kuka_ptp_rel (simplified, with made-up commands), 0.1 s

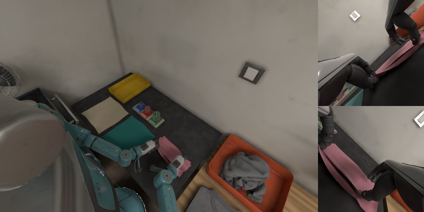R joints 41 25 -79 91 -15 -54 79, 505 -56 26, 33 7 -94, 92 20 33, 39, tips 15 18 125, 21 72 126, 4 72 125. L joints 12 21 -59 96 -57 -60 89, 450 101 24, 57 4 -82, -82 -5 -57, 0, tips 17 -41 123, 21 -56 125, 4 -55 124. Torso joints 378. Base. Camera 227 -238 903, 37 53 -76, 83 -56 1

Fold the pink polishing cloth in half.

R: PTP_REL {A1 0.15, A2 0.10, A3 0.09, A4 0.45, A5 0.31, A6 -0.32, A7 -0.29}
R: GRIP(34.2)
R: SET_thumb({thumb_x 0.2, thumb_y 0.9, thumb_z -0.1})
L: PTP_REL {A1 -0.08, A2 0.11, A3 0.05, A4 0.46, A5 0.14, A6 -0.17, A7 -0.31}
L: SET_thumb({thumb_x -0.4, thumb_y 4.4, thumb_z 1.0})
L: SET_index({index_x 0.2, index_y -2.9, index_z 0.9})
L: SET_middle({middle_x -0.1, middle_y -2.6, middle_z 0.5})
